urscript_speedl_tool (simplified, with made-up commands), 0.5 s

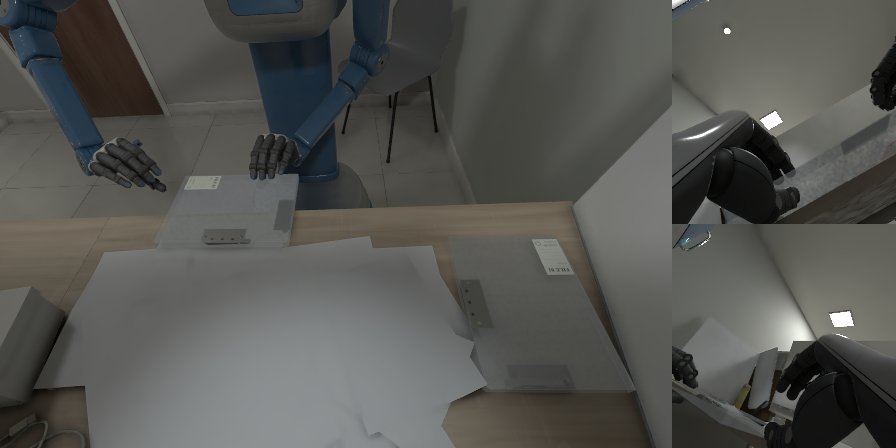R -492 557 636, 81 35 -48, 24 -93 -26, 46, tips 21 33 176, 30 100 178, 6 100 178, -18 101 173, -39 104 155. L -238 599 673, -15 8 -99, 1 100 8, 14, tips 22 -48 176, 30 -83 178, 6 -84 178, -18 -83 173, -39 -82 155. Camera 1358, -4 77 64, 100 5 0

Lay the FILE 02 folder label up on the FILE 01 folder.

right: speedl(in_tool([0.099, -0.054, 0.067, -0.40, 0.11, -0.19]), a=5)
right: rq_move(168)
right: set_thumb([0.000, 0.000, 0.000])
right: set_index([0.000, 0.000, 0.000])
right: set_middle([0.000, 0.000, 0.000])
right: set_ring([0.000, 0.000, 0.000])
right: set_little([0.000, 0.000, 0.000])
left: speedl(in_tool([0.000, 0.000, 0.000, 0.00, 0.00, 0.00]), a=5)
left: rq_move(254)
left: set_thumb([0.000, 0.000, 0.000])
left: set_index([0.000, 0.000, 0.000])
left: set_middle([0.000, 0.000, 0.000])
left: set_ring([0.000, 0.000, 0.000])
left: set_little([0.000, 0.000, 0.000])
